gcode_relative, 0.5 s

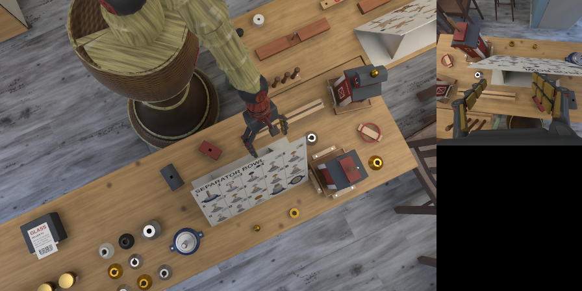R 501 -234 291, 34 -32 -88, -69 -72 -1, 108. Base. Camera 385 -429 1511, -3 12 -99, 97 24 0

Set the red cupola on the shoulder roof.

G91 G1 X-94.4 Y-15.4 Z-65.4 A-6.6 B-6.4 C-27.6 S108.5
